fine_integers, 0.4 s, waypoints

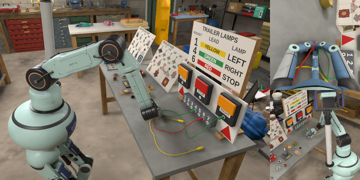R 534 136 839, 19 81 -56, 91 8 42, 7, tips 0 -13 147, 7 4 144, -12 8 147. Base. Camera 430 -835 1545, -2 87 -50, 100 2 1
53405,13607,83899,-14734,-20028,-12124,732,0,-1327,14654,651,357,14356,-1162,830,14688,0,0,0

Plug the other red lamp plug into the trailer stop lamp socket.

54110,13900,85810,-15997,-19396,-12617,0,0,-1029,14556,751,457,14456,-762,230,14388,-3,0,-1
